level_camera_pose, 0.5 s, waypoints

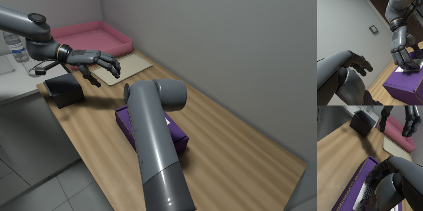R -28 459 370, 2 100 -3, -56 4 83, 36, tips 17 21 123, 26 73 125, 6 73 125, -15 73 121. L -155 384 510, 58 81 0, -81 58 -1, 73, tips 17 -2 123, 28 -91 125, 6 -91 125, -17 -91 121. Base. Camera 551, 5 70 71, 100 -8 0
R493615343502600497444504583036t500500500i500500500m500500500r500500500 L461596377558581500419558499073t500500500i500500500m500500500r500500500 B500500500

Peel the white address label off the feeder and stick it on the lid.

R493617342502600497443504582036 L460596378558582500418558500073
